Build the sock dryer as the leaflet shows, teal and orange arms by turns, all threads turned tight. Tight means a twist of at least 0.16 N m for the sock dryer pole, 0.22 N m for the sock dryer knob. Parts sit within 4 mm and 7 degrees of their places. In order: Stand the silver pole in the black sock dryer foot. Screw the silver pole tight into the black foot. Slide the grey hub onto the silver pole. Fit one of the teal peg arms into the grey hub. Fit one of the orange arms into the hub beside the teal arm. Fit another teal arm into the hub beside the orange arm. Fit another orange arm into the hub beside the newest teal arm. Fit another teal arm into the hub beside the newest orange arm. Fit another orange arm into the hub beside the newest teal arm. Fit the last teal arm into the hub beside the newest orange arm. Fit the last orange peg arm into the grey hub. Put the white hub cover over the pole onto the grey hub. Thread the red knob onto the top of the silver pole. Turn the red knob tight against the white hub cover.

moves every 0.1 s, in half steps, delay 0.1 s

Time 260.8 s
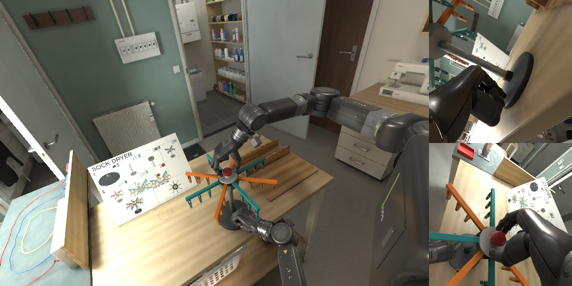C535 R495626383500600501401500486040t517520624i524575625m506575625r490541562l479540555e589588420 L496687369435574518537551423000t521456580i517449625m506457575r490460566l478462560e530666261

Rr500500502l500500502 Li501507497
Rr500500502l500500502 Li501506497
R499496497
hold
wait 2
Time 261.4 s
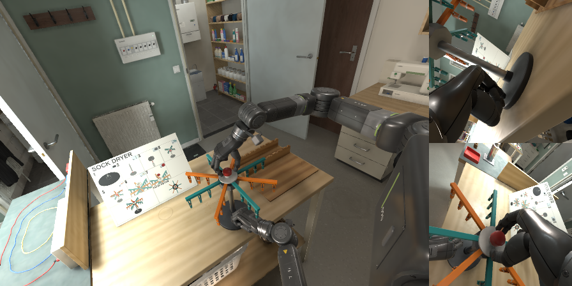C535 R495626384500600500401500483040t516519624i524575625m506575625r490540566l479540559e589588420 L497687369435574519537552423000t521456580i517450625m506457575r490460566l478462560e531666262

hold
R500498496
hold
Li501506497
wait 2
R499498497500504500500t499504500i500495500m500495500
R499498497500508500500t499510500i500490500m500490500 Li501506498
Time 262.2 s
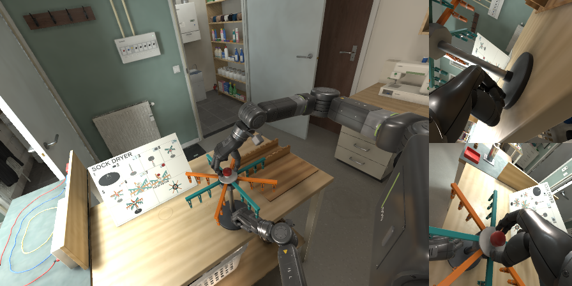C535 R495626383500600500401500483040t515519624i524575625m506575625r490540566l479540559e589588420 L497687369435574519537552423000t521456580i517450625m506457575r490460566l478462560e531666262

R499500497500510500500t500510499i499495499m500495499
R499500497500516500500t502524493i498489497m499490496r500500497l500500498
R501500498500548500500t504534485i497482494m499484492e485518494 Li501506498
R501498498500582500500t505537482i497480493m499482492l501500497
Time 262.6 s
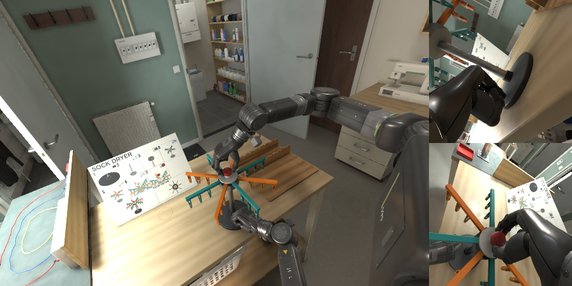C535 R495626383500600500400500493025t514529623i524569625m506569624r490540564l479540558e589588420 L497687369436574519537551423000t521456580i517449625m506457575r490460566l478462560e531666261

R498498499500606500500t507538482i497476492m500479491r500500497
R497498501500614500500t512537482m499477491l501501498
R500496504500586500500t517536482i496480493r500500497l500500498
Rt522534484i496485494m498478491r500500497l500500498 Li501507497
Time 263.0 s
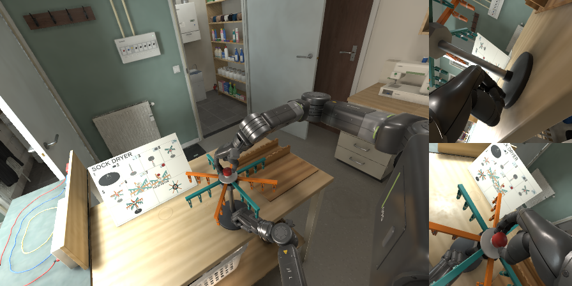C535 R494626382499600499418500558019t500532621i525563624m507570625r490540561l479540555e580589416 L497687369436574519537552423000t521456580i517448626m506457575r490460566l478462560e531665261

R506496507t525530488i496489496m499482494l500500498 Li501507497
Rt526525491i497491497m499485495r500501497l500501498 Li501507497
R504496506501504498500t526522493i497492498m498486496l500501498 Li501507497
Rt515513497i498494498m499491497r500500499l500500499 Li501507497
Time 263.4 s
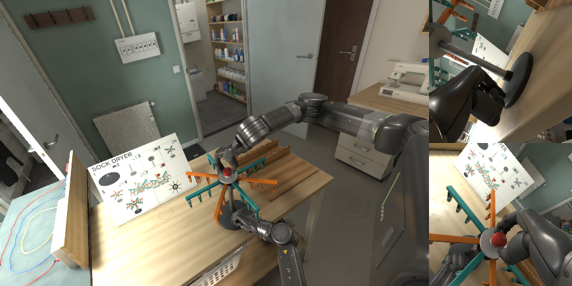C535 R495626382499600500423499564021t503531622i526565625m507570625r490541558l479541553e577589415 L497687369436574519537551423000t521456580i517449625m506457575r490460566l478462560e531665261

R503496503t500503499i499497499m500498499r500499501l500499501 Li501507497
R501488498501504498500t495500499i499498499m501502500
R501472498t495499499i499498499m501503500 Li501507497
R504454502502500501500t497498499i499499499m501503500 L500508494i501507497
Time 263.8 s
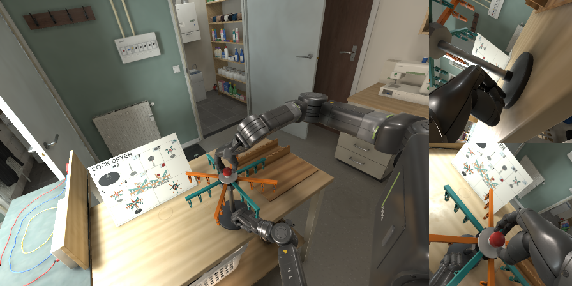C535 R495625383500600500424500566024t503530622i527569625m507570625r491540558l478540553e577589414 L497687369436574519537551423000t521456580i517449625m506457575r490460566l478462560e531665261

R514438508503494503500t499498499i499500499m501504500 L500492494i501507497
R529434519505488509500t504490501i499507500m500508500r500500502l500500502 L507474488i501507497
R547448533509482515500t508485502i499514501m499512500r500500503l500500504e579484533 L526460474e502502494
R562464544511474520500t510481502i499518501m499516500r500499504e608498541 L548458459e517510470
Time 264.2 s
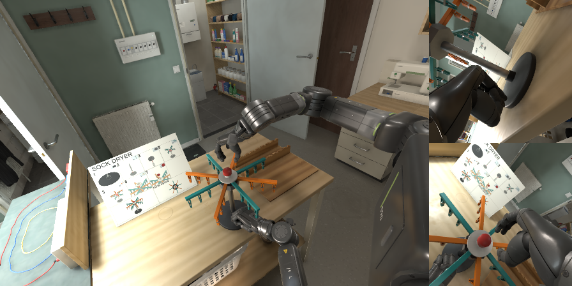C535 R498614386495600502421495561034t503524622i525571624m508576625r491540559l478540554e580584416 L497685367436575517538550422000t521456580i518456623m506457575r490460566l478462560e531665261

R569476548512472523500t508483502i499517501m499515500r500500502l501499504e625510538 L568470442e532514455
R568480550512472523500t506489501i499509500m499508500r500500502 L580482434i500499500e542512446
R564482549513472521500m500502500r500500502l500500502 L577490435e541508448
R557482546512474518500m500498500l500500501 L568494442e539504454
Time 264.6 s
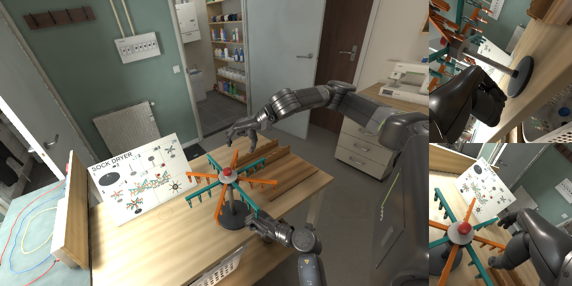C535 R511609397479597508413477544070t513505624i524589625m506592625r491540563l479539559e604585424 L511679356436575517537550422000t521456580i518456623m506457575r490460566l478462560e536668253

R549486538511478515500r499500502 L555494452e532502461
R534488527508484512500t501500500 L538494466
R518496514 L519498480
R503498503r500501501
